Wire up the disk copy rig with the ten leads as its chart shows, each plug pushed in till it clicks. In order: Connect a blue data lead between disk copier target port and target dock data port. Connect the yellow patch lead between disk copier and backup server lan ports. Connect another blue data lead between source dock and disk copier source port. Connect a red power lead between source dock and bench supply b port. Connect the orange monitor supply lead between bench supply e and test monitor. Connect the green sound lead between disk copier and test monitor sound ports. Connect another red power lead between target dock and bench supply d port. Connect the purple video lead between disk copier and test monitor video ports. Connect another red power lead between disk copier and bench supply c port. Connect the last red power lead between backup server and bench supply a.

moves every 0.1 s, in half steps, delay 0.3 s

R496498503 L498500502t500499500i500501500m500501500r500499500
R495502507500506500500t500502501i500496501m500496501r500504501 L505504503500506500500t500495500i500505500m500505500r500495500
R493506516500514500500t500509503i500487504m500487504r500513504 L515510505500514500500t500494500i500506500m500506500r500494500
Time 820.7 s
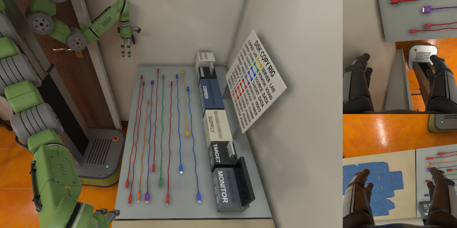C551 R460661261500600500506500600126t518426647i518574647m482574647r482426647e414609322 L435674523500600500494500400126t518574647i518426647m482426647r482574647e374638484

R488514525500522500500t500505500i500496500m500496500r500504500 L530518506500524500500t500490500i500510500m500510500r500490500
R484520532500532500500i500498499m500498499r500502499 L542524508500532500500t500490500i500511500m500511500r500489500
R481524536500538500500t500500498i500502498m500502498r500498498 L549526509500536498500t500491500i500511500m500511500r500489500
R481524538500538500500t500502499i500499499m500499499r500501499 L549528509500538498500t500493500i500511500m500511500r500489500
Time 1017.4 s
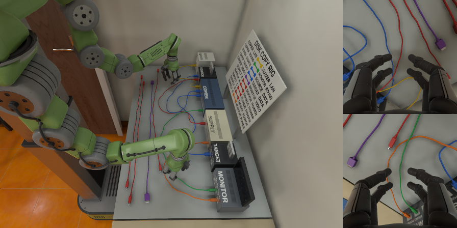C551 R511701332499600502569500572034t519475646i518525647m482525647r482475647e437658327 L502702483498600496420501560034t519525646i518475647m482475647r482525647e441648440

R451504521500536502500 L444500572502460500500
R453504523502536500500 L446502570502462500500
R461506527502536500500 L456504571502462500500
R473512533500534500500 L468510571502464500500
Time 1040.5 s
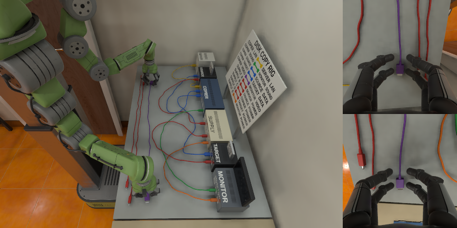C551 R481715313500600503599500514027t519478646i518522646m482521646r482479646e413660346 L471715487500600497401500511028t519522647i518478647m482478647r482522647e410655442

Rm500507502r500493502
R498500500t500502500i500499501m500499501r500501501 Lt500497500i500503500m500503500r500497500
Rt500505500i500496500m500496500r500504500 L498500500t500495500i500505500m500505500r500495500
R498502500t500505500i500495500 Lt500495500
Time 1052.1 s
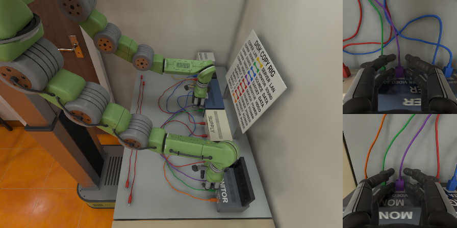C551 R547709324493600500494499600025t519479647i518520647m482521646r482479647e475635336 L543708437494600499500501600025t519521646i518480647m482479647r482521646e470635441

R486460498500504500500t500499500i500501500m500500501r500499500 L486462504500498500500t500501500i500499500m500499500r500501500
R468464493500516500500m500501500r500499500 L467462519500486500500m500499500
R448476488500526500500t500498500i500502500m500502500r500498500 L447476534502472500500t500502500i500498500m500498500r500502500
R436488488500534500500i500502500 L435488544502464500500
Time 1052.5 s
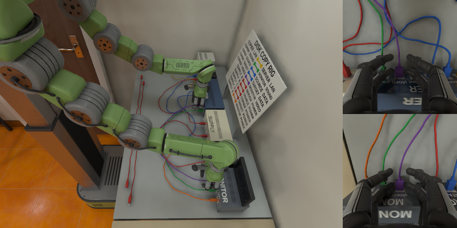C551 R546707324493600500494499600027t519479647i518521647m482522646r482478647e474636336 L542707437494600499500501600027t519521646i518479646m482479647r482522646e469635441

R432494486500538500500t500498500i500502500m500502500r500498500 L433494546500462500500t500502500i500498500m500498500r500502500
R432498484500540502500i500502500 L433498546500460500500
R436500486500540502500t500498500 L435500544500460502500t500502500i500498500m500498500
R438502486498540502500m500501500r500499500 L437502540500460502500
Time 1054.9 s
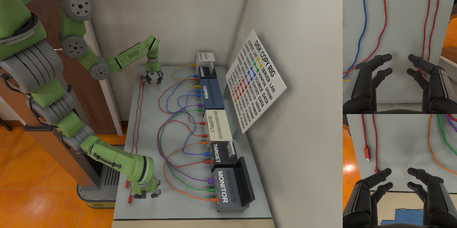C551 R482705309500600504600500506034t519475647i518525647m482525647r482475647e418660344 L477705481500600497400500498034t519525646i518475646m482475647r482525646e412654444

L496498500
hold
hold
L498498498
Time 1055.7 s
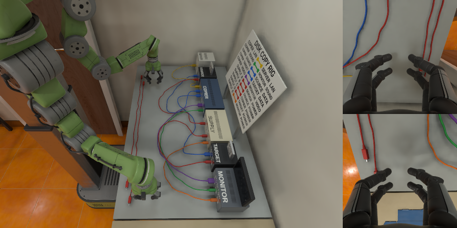C551 R482706308499600504600500504034t519475647i518525647m482525647r482475647e418660344 L477705482500600497400500495034t519525646i518475646m482475647r482525646e413654444

B483503500
B468504500
B459505500
B459505500
B470504500
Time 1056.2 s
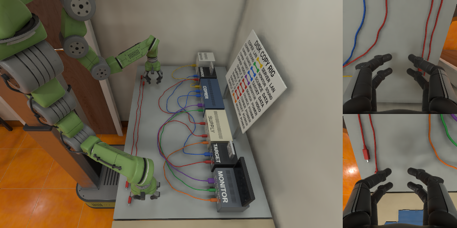C551 R479706309499600504600501504034t519475647i518525647m482525647r482475647e411660345 L474706483499600497400499496034t519525646i518475646m482475647r482525646e406654444

B486502500
hold
hold
hold
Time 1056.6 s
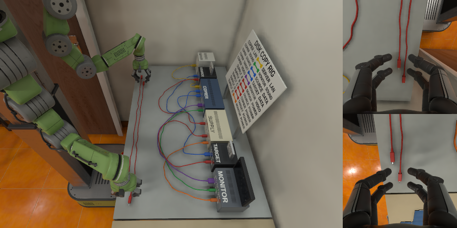C551 R460704310501600504600499504034t519475647i518525647m482525647r482475647e398660346 L455704485501600497400501495034t519525646i518475646m482475647r482525646e393654446

hold
hold
hold
hold
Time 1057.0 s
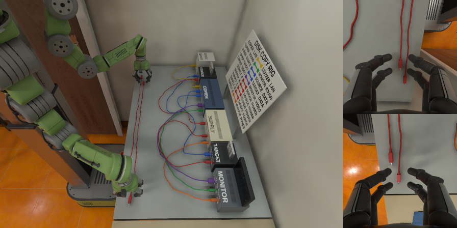C551 R465706310499600504600501504034t519475647i518525647m482525647r482475647e399660346 L460706484499600497400499496034t519525646i518475646m482475647r482525646e394654446

hold
hold
R502504500t500501500i500499500m500499500r500501500 L504502500m500501500
R496512498500496500500i500498500m500498500r500502500 L502512500t500495500i500504500m500505500r500495500
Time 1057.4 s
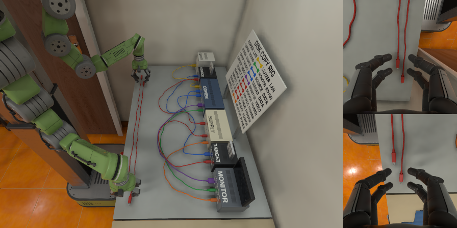C551 R462705310500600504600500504034t519475647i518525647m482525647r482475647e399660346 L457705485500600497400500495034t519525646i518475646m482475647r482525646e393654446

R492524496498494498500t500508498i500489497m500489497r500511497 L504524500
R494528496498494498500t500502500i500498500m500498500r500502500 L504530502502502500500i500504500m500505500
R496530498498496500500t500506499i500492498m500492498r500508498 L506530502t500497500i500504500m500504500r500497500
R500526498498496500500t500499501i500503501m500503501r500497501 L504528500t500494498i500508497m500509497r500492497
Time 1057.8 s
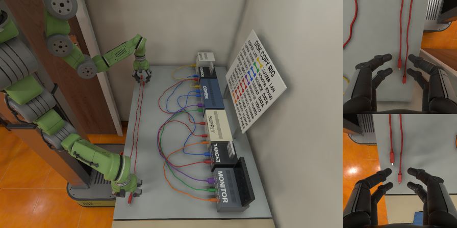C551 R463707310499600504600501505033t519475647i518524647m482524647r482476647e399660346 L459706485500600497400500496033t519524646i518475646m482476647r482524646e394654446

R498522500 L502524500t500498500i500501500m500501500r500499500
R498518500 L500518500t500496499i500506498m500506498r500494498
R498514500 L498516500t500492497i500512496m500512496r500488496
R496508500 L500508500t500502501i500499501m500498501r500502501
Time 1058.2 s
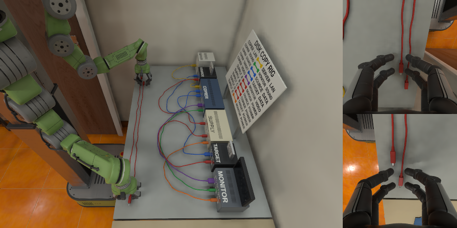C551 R463714309499600503600501508022t519480646i518518646m482519646r482482646e397660347 L460713485499600498400499496019t519517646i518483645m482484645r482517645e395656447

L504504500m500494502r500504502
L506504500r500509504
R500500500 L506504500r500506503
R500504500 L504504500r500502501
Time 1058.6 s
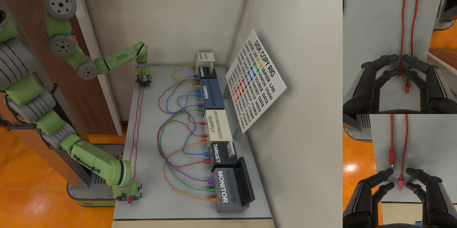C551 R462716309499600502600500508026t519479647i518521646m482521646r482479646e397660347 L460716485500600498400499496011t519514645i518488644m482489644r482513644e395656447

R498506500 L500504500r500499499
R498504500 Lr500498499
hold
Lr500498500
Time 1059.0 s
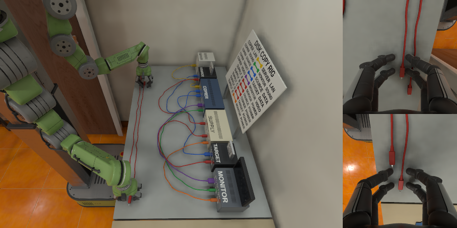C551 R463717309499600502600500508026t519479647i518521646m482521646r482479646e397660347 L462717485499600498400499496021t519519647i518482646m482482646r482521648e395656447

Rt500503500i500498500m500498500r500502500 Lt500497500i500502500m500503500r500497500
Rt500505500i500496500m500496500r500504500 Lt500495500i500504500m500505500r500495500
Rt500505500 L500502500t500495500r500494500
Rt500505500i500496500m500496500r500504500 Lt500495500i500504500m500505500r500494500
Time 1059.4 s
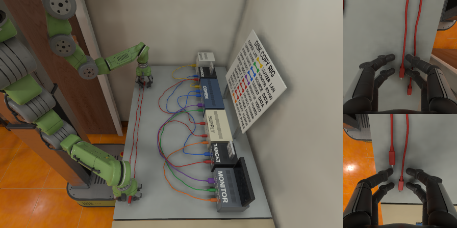C551 R463717309500600502600500508026t519479647i518521646m482521646r482479646e397660347 L461717485500600498400499496021t519519647i518482646m482481646r482520647e395656447

Rt500505500i500496500m500496500r500504500 Lt500495500i500504500m500505500r500494500
Rt500505500i500496500m500496500r500504500 Lt500495500i500504500m500505500r500494499
Rt500505500i500496500m500496500r500504500 Lt500495500i500504500m500505500r500493499
Rt500505500i500496500m500496500r500504500 Lt500495500i500504500m500501500r500496499
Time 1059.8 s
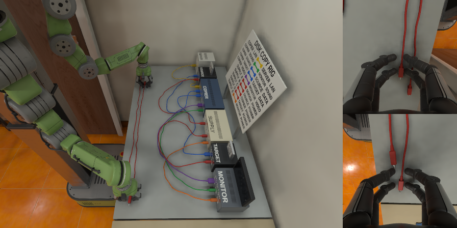C551 R463717309500600502600500508016t519485647i518517646m482518646r482482646e397660347 L461717485499600498400499496011t519513647i518486646m482487647r482517647e395656447

Rt500505500i500496500m500496500r500504500 Lt500494500i500504501r500498500
Rt500505500i500496500m500496500r500504500 Lt500494499i500504500
Rt500505500i500495500m500496500r500505500 Lt500494500i500505500
Rt500505500i500495500m500495500r500505500 Li500507499
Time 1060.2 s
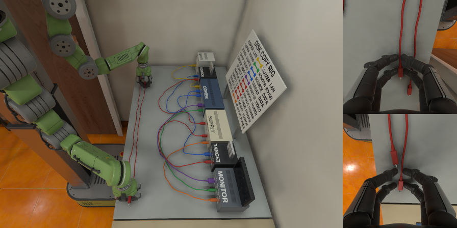C551 R463717309500600502600500508007t519490647i518513646m482515646r482485646e397660347 L461717485499600498400499496002t519508647i518490646m482489647r482515647e395656447

Rt500506500i500495500m500501500r500500499
Ri500494499m500500499r500500499 Lt500496498i500504498m500502499r500497499
Ri500492499 Lt500482490i500523488m500521490r500478490
Rt500510495i500488494m500489496r500510496 Lt500470480i500539472m500538476r500461476
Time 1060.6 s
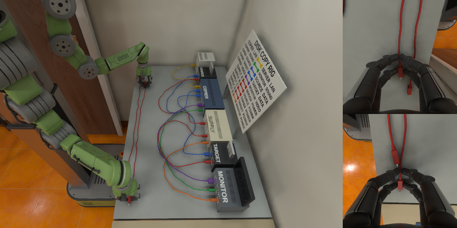C551 R463717309500600502600500508000t519495648i518510647m482513647r482488647e397660347 L461717485500600498400500496000t519505649i518491648m482489647r482515648e396656447

Rt500523486i500469481m500471485r500529485 Lt500462471i500549458m500547462r500452463
Rt500534475i500455464m500457470r500543470 Lm500546463
Rt500536473i500452460m500454465r500545465 Lt499466474i500547460r500454464
Rt500534474i500454462
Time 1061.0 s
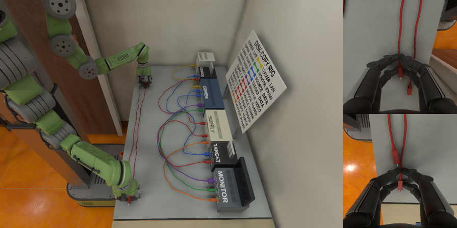C551 R463717309500600502600500508000t519495649i518510648m482513646r482488646e397660347 L461717485500600498400500496000t519504648i518493647m482490646r482512647e396656447

hold
hold
hold
hold
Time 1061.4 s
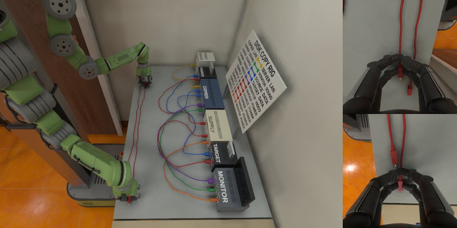C551 R463717309500600502600500508000t519499646i518507646m482511645r482490645e397660347 L461717485500600498400499496000t519501646i518493647m482491646r482512646e395656447

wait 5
R498494500 L498494502
R498486502 L498486500
R500478504 L498478496
R498472508 L498472492
R498468512 L500468488
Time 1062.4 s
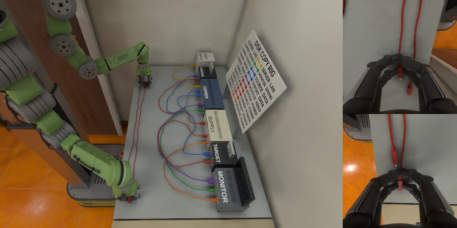C551 R463716309500600502600500508000t519499646i518508646m482511645r482490645e397660347 L461716485500600498400500496000t519501646i518493647m482491646r482512646e395656447

R498468514 L498468486
R498474514 L498474486
R498480512 L500480488
R498488508 L500488492
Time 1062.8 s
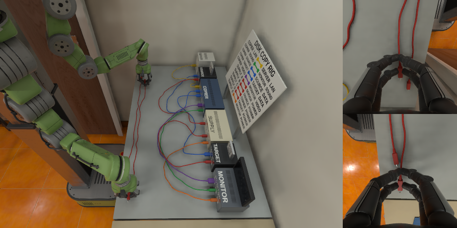C551 R463710312500600502600500508000t519499646i518508646m482511645r482490645e396660347 L461710483500600498400500496000t518501646i518493647m482491646r482512646e395655447

hold
hold
hold
hold
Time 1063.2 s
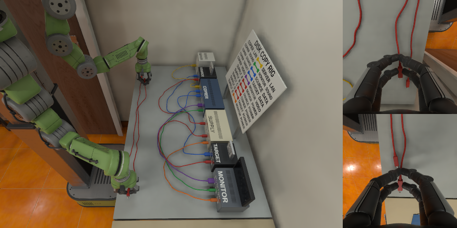C551 R462707313500600502600500508000t519499646i518508646m482511645r482490645e396660347 L462707481500600498400500496000t518501646i518493647m482491646r482512646e394655446

hold
R496498498 L496500500
hold
hold
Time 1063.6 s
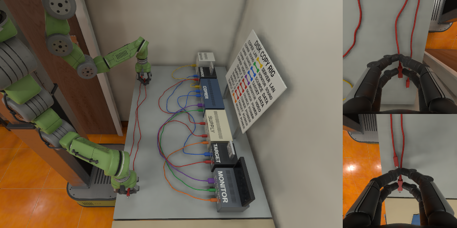C551 R462707313499600502600500508000t519499646i518508646m482511645r482490645e396660347 L462707481500600498400500496000t518501646i518493647m482491646r482512646e395655446

hold
R498500500
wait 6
B507506500
B519516500
B530527500
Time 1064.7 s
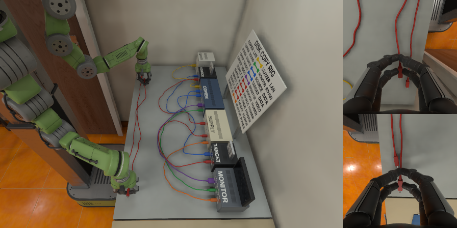C551 R462707313499600502600500508000t519499646i518508646m482511645r482490645e396660347 L461707481500600498400500496000t518501646i518493647m482491646r482512646e394655446

B537532501
B538533501
R504500504 B533528501
B521518500
